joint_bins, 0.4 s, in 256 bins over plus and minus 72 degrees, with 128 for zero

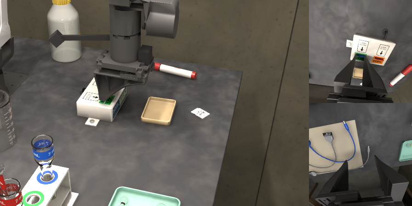R joints -1 26 71 84 87 -3, 399 -297 127, -1 5 -100, -4 100 5, 75. L joints -3 8 111 61 89 -3, 314 313 53, -1 -1 -100, 0 100 -1, 23. Camera 604 -421 579, -20 79 -57, 97 26 2

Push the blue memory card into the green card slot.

128 128 128 128 128 128 255 128 129 128 128 128 128 129
